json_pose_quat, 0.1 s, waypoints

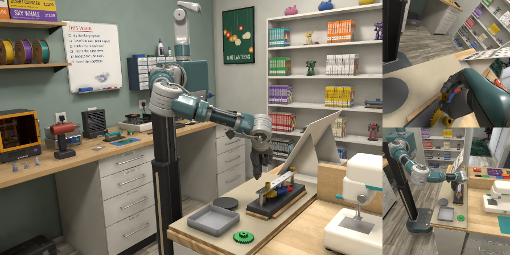R 497 -165 133, -1 -1 -100, -39 92 0, 14, tips 15 32 124, 23 61 125, 6 61 125, -10 43 56, -22 42 51. Base. Camera 990 -1192 550, -59 78 -20, 80 60 -5
{"arm": {"position": [0.497, -0.165, 0.133], "rotation": [0.007, 0.199, -0.980, 0.003], "gripper": 0.014, "thumb": [0.015, 0.032, 0.124], "index": [0.023, 0.061, 0.125], "middle": [0.006, 0.061, 0.125], "ring": [-0.010, 0.043, 0.056], "little": [-0.022, 0.042, 0.051]}, "base": [0.000, 0.000, 0.000]}

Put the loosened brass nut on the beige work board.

{"arm": {"position": [0.488, -0.153, 0.118], "rotation": [0.003, -0.089, -0.996, 0.001], "gripper": 0.000, "thumb": [0.016, 0.042, 0.121], "index": [0.023, 0.057, 0.124], "middle": [0.006, 0.054, 0.122], "little": [-0.021, 0.041, 0.051]}}
